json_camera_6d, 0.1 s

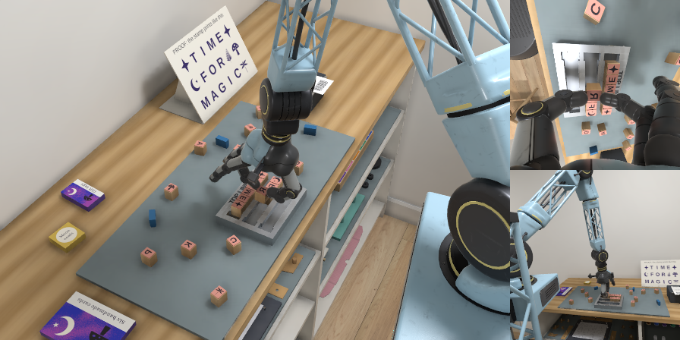R 16 44 1306, -15 64 75, -86 -45 22, 18, tips 0 -24 158, 30 105 171, 0 18 160, -30 106 171. Base. Camera 996, 0 -74 -67
{"arm": {"position": [0.016, 0.044, 1.306], "rotation": [-0.482, 0.620, -0.619, -0.864, -0.454, 0.217], "gripper": 0.018, "thumb": [0.000, -0.024, 0.158], "index": [0.030, 0.105, 0.171], "middle": [0.000, 0.018, 0.160], "ring": [-0.030, 0.106, 0.171]}, "base": [0.000, 0.000, 0.000]}

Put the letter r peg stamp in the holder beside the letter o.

{"arm": {"position": [0.016, 0.053, 1.313], "rotation": [-0.482, 0.617, -0.622, -0.863, -0.455, 0.217], "gripper": 0.004, "thumb": [0.000, -0.021, 0.157], "index": [0.030, 0.105, 0.171], "middle": [0.000, 0.014, 0.158], "ring": [-0.030, 0.106, 0.171]}, "base": [0.000, 0.000, 0.000]}
